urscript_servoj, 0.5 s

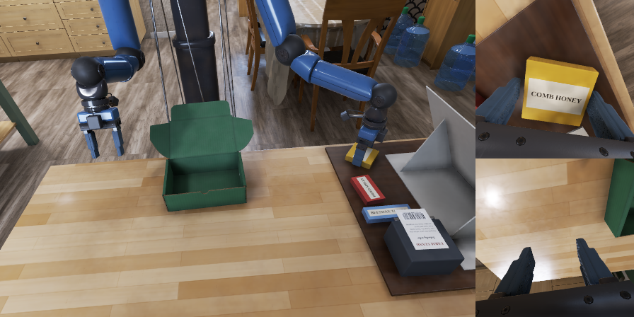R joints 2 -6 121 2 -92 -5, 465 -224 176, 38 2 -93, -5 100 0, 60. L joints 50 21 63 0 -85 0, 387 576 31, 0 -1 -100, -76 65 0, 94. Torso joints 786. Base. Camera 1108 141 705, -74 1 -67, 5 100 -4
servoj([0.0427, -0.1132, 2.1072, 0.0337, -1.6073, -0.0892]) # right
rq_move(91) # right
servoj([0.8657, 0.3616, 1.1079, 0.0017, -1.4770, -0.0018]) # left
rq_move(0) # left
set_torso([0.786])
set_base([0.000, 0.000, 0.0000])

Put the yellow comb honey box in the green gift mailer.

servoj([0.8649, 0.3623, 1.0950, 0.0015, -1.4614, -0.0010]) # left
rq_move(11) # left
set_base([0.000, 0.000, -0.0001])
